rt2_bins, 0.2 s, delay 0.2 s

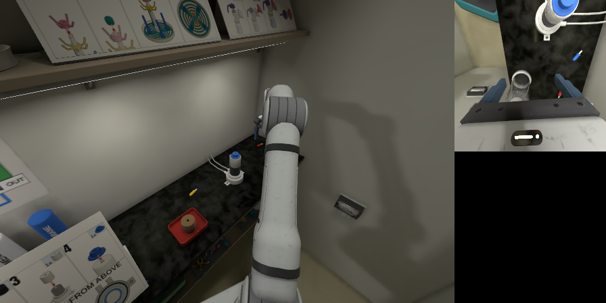R 620 -354 204, 0 0 -100, 91 42 0, 104. Base. Camera 3 116 726, 73 -31 -61, -39 -92 0

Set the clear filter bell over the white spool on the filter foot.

0 126 112 129 128 128 156 14 128 128 128
